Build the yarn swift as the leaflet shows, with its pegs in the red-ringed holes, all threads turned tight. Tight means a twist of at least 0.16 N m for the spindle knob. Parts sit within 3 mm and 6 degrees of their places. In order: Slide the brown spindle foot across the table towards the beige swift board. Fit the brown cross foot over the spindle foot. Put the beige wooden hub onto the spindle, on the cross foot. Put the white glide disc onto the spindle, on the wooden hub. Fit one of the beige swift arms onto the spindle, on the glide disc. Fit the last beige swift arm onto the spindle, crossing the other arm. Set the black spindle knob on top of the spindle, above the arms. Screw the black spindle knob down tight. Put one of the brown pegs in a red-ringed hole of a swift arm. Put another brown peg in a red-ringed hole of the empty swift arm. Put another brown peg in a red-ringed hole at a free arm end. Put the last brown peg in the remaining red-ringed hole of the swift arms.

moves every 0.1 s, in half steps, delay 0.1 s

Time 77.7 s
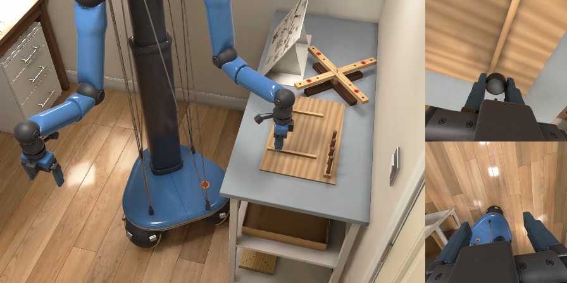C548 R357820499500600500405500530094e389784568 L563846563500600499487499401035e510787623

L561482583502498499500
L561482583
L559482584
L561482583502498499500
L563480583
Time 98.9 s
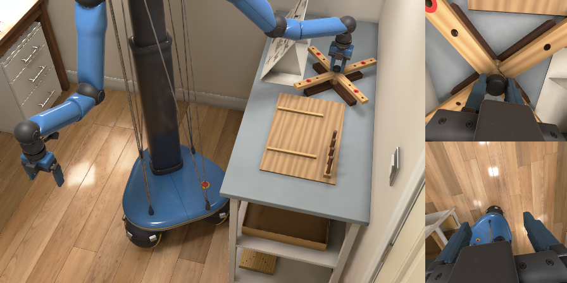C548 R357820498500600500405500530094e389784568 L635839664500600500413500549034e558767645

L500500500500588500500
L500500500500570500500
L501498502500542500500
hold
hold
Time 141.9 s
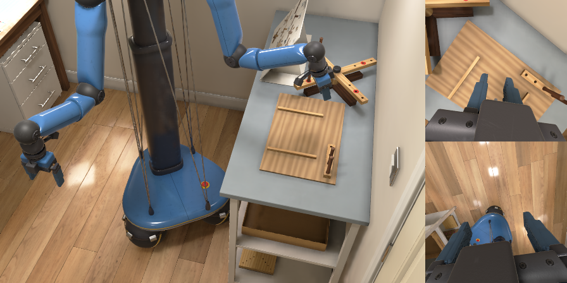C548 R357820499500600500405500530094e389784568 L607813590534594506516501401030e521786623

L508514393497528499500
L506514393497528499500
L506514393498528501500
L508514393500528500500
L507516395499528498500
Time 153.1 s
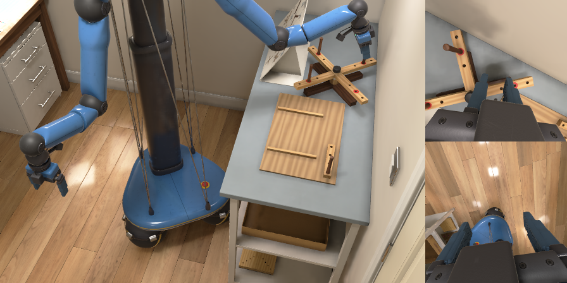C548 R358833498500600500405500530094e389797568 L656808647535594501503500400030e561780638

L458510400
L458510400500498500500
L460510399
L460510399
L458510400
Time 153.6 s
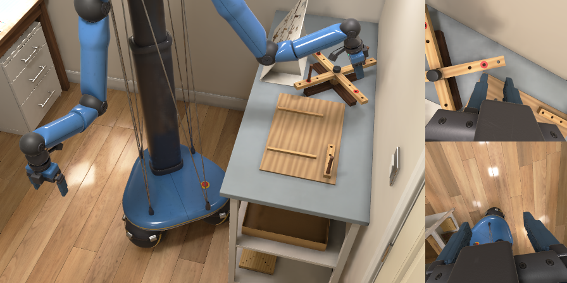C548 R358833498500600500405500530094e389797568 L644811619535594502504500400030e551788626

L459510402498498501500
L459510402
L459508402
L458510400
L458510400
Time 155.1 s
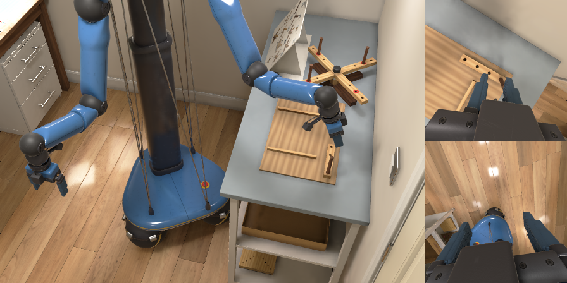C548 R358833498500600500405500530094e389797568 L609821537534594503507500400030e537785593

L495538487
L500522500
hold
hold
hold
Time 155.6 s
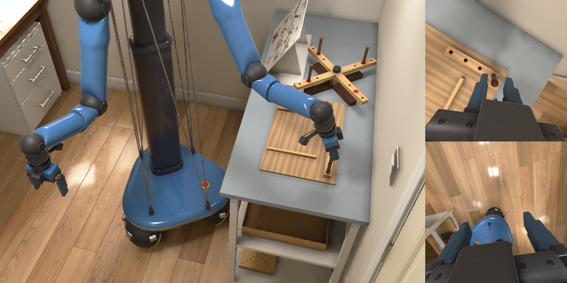C548 R358833498500600500405500530094e389797568 L607830531534594502507500400030e536785591

hold
hold
hold
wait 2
L498514501
L498532501
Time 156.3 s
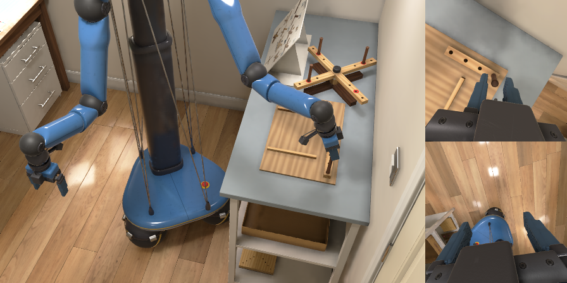C548 R358833498500600500405500530094e389797568 L607829531534594502507500400030e536785591

L498548501
L500556500
L500548500
L500530500
L498514501500500500500
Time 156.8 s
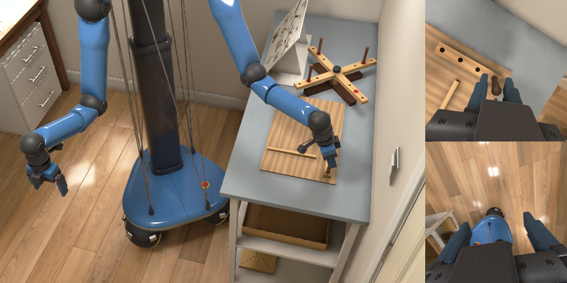C548 R358833498500600500405500530094e389797568 L607842531534594502507500400030e536785592

hold
hold
L500498500500500500470
hold
hold
hold
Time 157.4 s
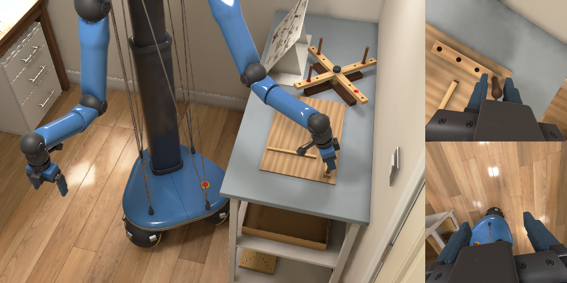C548 R358833498500600500405500530094e389797568 L607844531534594502507500400030e535785592

hold
hold
L501500502
hold
L500500500
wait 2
L500484500
L502466504
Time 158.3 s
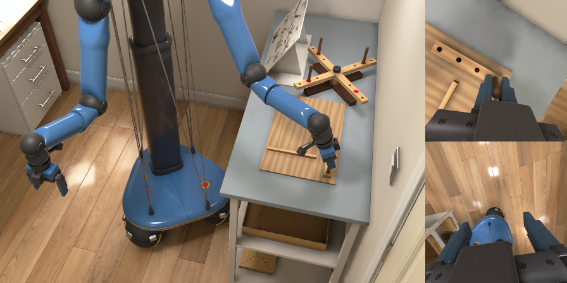C548 R358833498500600500405500530094e389797568 L607844531534594502507500400017e536785592

L507460519
L516464539
L528472564
L539478585500502500500
L542482595
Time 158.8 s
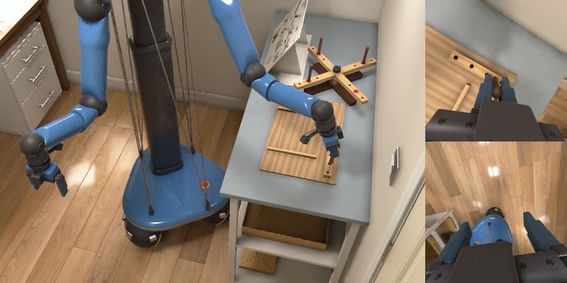C548 R357833498500600500405500530094e389797568 L610834540534594502507500400017e536787596

L541482594500502500500
L541482594
L541482594502502499500
L543480593
L541482594502502499500
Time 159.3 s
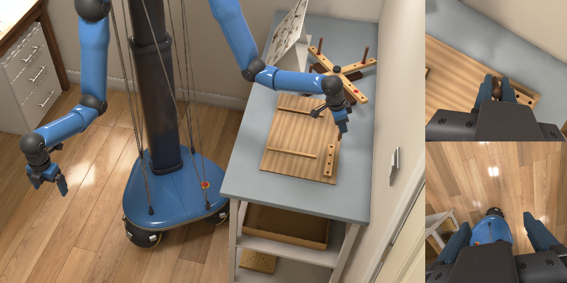C548 R358833498500600500405500530094e389797568 L622829566534594501505499400017e537791609

L541482593500502500500
L541482593500502500500
L543480593
L543480593502502499500
L541482594
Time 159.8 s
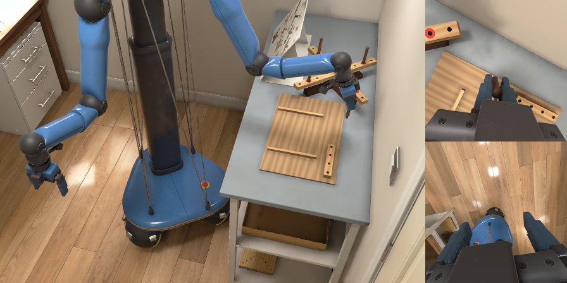C548 R358833498500600500405500530094e389797568 L634824592534594500503499400017e542791618

L541482594500502500500
L541480594
L540482592500502500500
L538482588
L534486579502502499500
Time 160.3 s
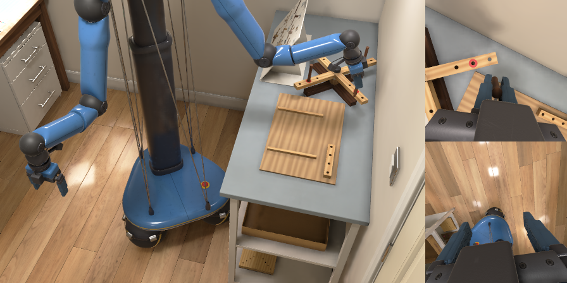C548 R358833498500600500405500530094e389797568 L646819618534594499500499400017e550788627

L524500555
L513512529
L505512511
L501502502500500500500
hold
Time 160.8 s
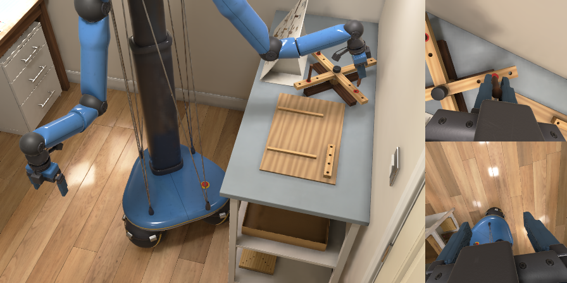C548 R358833498500600500405500530094e389797568 L652820631534594500499500400017e555785632

hold
L499512498
L498524496
L496526497
L497524499
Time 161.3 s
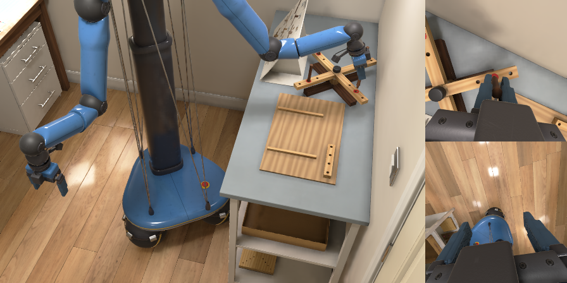C548 R358833498500600500405500530094e389797568 L652822631534594500499500400017e554786632

L500522500
L500518500
L500510500
hold
hold
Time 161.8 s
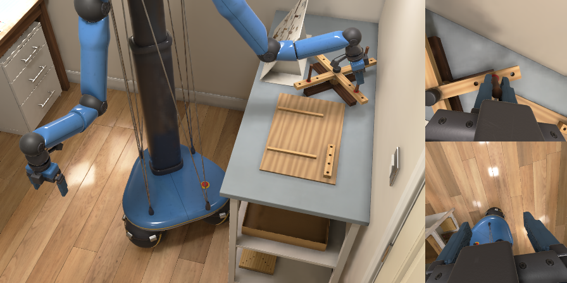C548 R358833498500600500405500530094e389797568 L652828630534594500499500400017e553786631

hold
L501506502
L504512503
L504512503
L503508501500500500513
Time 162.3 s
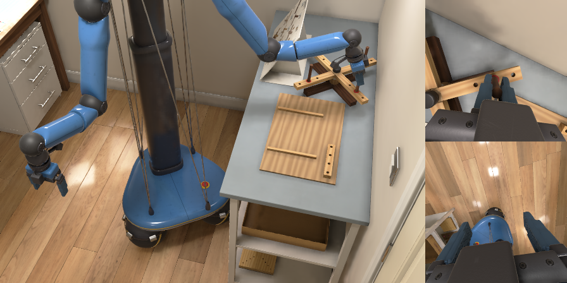C548 R358833498500600500405500530094e389797568 L652829631534594500499500400017e553786632

L500504500
hold
hold
L500496500
L500482500
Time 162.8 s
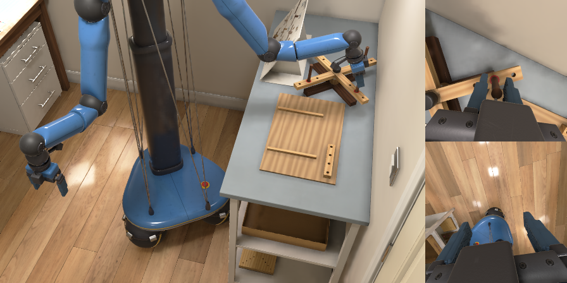C548 R358833498500600500405500530094e389797568 L652830631534594500499500400030e553786632

L500462500
L498438501
L491420500
L462426501
L434442502
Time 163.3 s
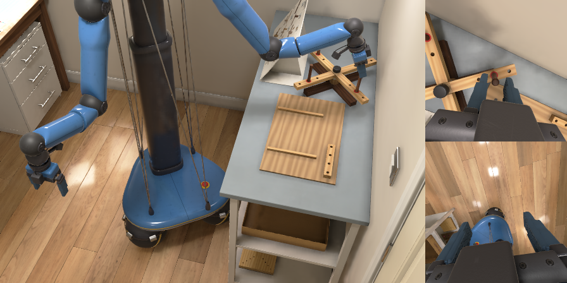C548 R358833498500600500405500530094e389797568 L650815631535594500499500400030e555785632

L419458504
R498500501 L419470504
L437482503
L458490501
L480496501
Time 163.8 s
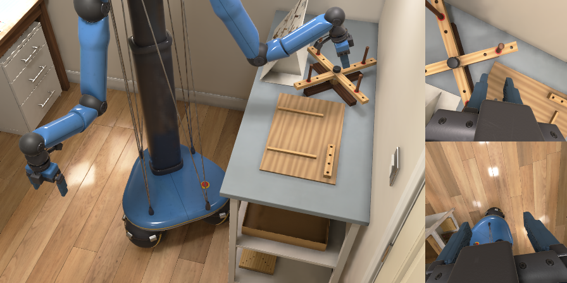C548 R357833499500600500405500530094e389797568 L631805632535594500499500400030e543792632

L496500500
hold
hold
hold
hold
L513506500
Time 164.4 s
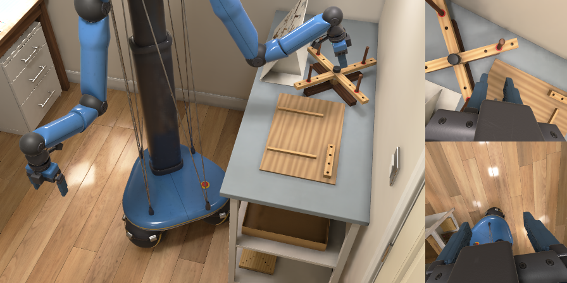C548 R357833499500600500405500530094e389797568 L630805632534594500499500400030e542793632

L529514499
L548524498
L564530498
L569532498
L563532497
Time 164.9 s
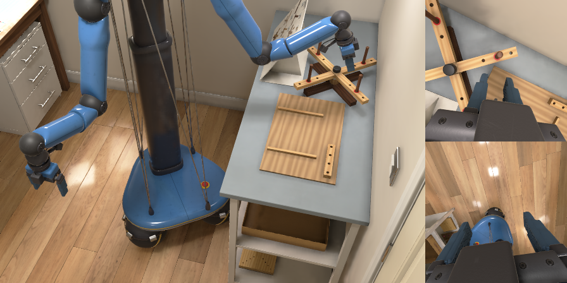C548 R357833498500600500405500530094e389797568 L640810631534594500499500400030e548789632

L548524498
L533514499
L515504499
hold
L500500500500498500500
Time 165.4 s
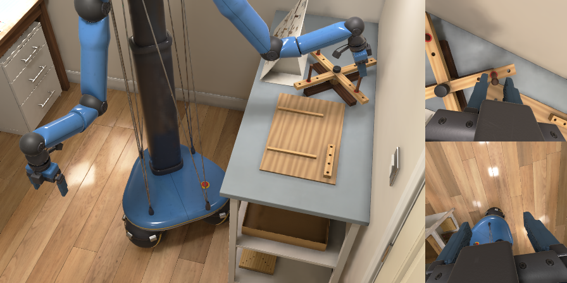C548 R358833498500600500405500530094e389797568 L652816631534594500499500400030e555785631

hold
hold
L503516501
L503534501
L500544500
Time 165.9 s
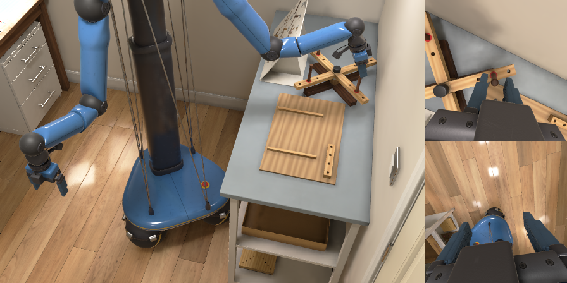C548 R357833498500600500405500530094e389797568 L652818631534594500500500400030e555785631

L500546500
L500544500
L498536501
L498520501
hold
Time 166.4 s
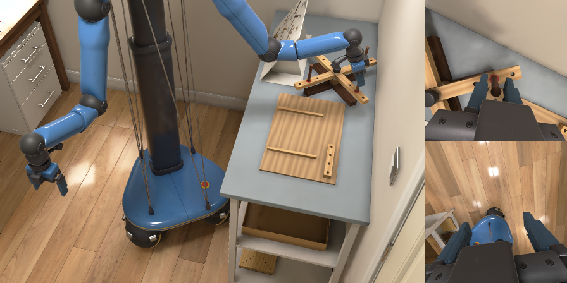C548 R357833498500600500405500530094e389797568 L652830631534594500500500400030e553786631

hold
L500498500499500498470
hold
L500500500
hold
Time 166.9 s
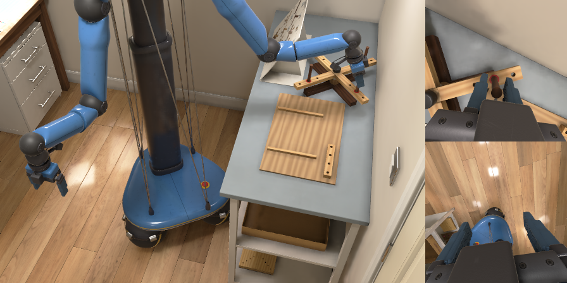C548 R357833498500600500405500530094e389797568 L652830631534594500500500400028e553787632

hold
hold
hold
L497500499500502500500
L496500497500504500500
L497500499
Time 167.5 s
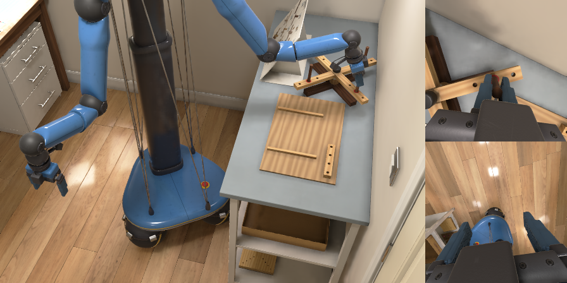C548 R357833498500600500405500530094e389797568 L652830630534594499499500400017e552787632

hold
hold
L500500500500500500512
hold
hold
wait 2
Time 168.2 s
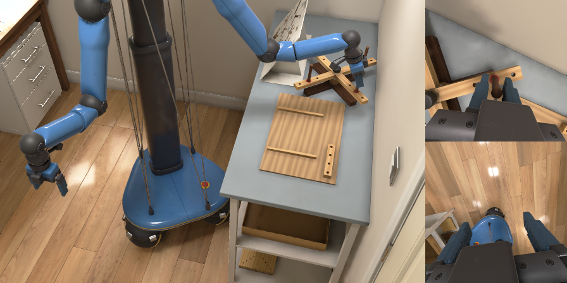C548 R357833498500600500405500530094e389797568 L651830630534594499498500400029e552787632

hold
L500490500
L500472500
L498450501
L498426501
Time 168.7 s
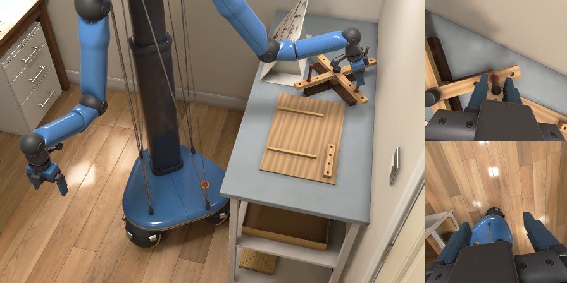C548 R358833498500600500405500530094e389797568 L651826630535594499498500400029e552787632

L480420501
L447432502
L423452503501500502500
L416464503
L427476502
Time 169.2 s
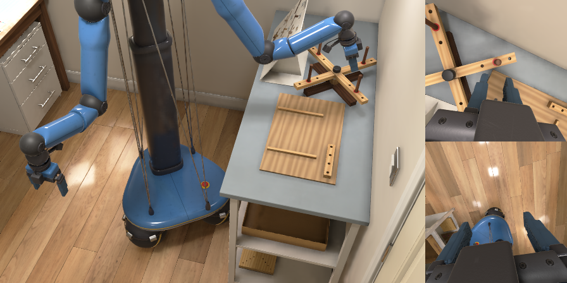C548 R358833498500600500405500530094e389797568 L639808631535594499498500400029e549789632

L447486502
L470494502
L489498501
hold
hold
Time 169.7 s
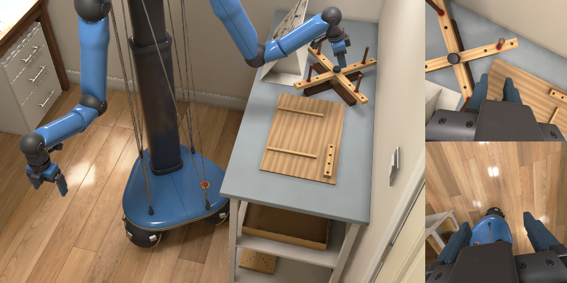C548 R357833499500600500405500530094e389797568 L629805631534594499498500400029e541793632

hold
hold
hold
hold
hold
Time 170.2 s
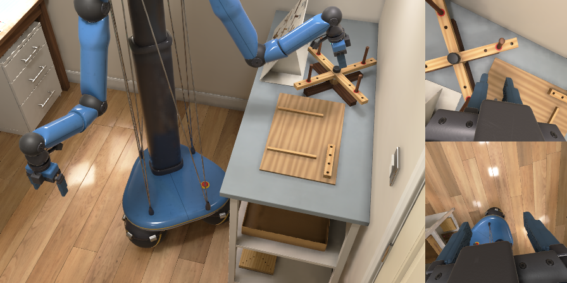C548 R357833498500600500405500530094e389797568 L629805631534594499498500400029e541793632

hold
hold
hold
hold
hold
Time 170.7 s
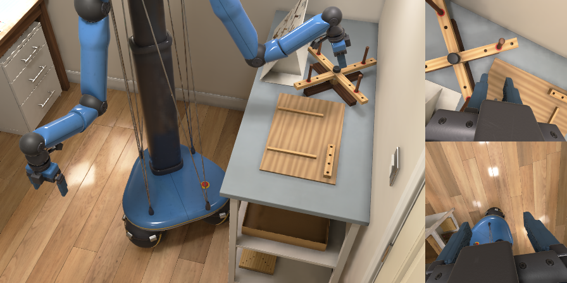C548 R358833498500600500405500530094e389797568 L629805631534594499498500400029e541793632

done
